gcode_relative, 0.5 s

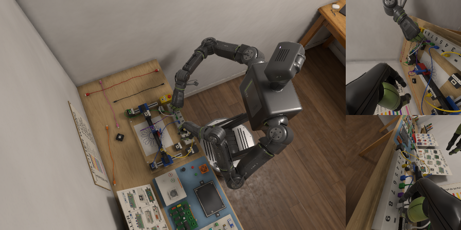R 480 -121 65, 42 8 -91, 1 100 9, 0, tips 10 37 124, 18 57 126, 7 45 64, -10 42 57, -22 41 52. L 486 110 236, 64 17 -75, -26 96 0, 7, tips 15 -31 124, 15 -63 125, 6 -43 74, -10 -40 66, -21 -39 60. Base. Camera 627 468 1424, -9 -37 -92, -99 17 3

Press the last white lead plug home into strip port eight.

T1 G91 G1 X1.2 Y1.3 Z5.1 A-2.4 B-4.0 C5.2 S8.2
T1 M100 (thumb) 0.5 -13.1 2.8
T1 M100 (index) -3.7 15.1 3.2
T1 M100 (middle) -1.0 -0.2 8.9
T1 M100 (ring) 0.1 -1.9 6.7
T1 M100 (little) 0.5 -1.2 6.3
T2 G91 G1 X-0.2 Y-0.3 Z0.1 A0.0 B0.0 C0.0 S7.8
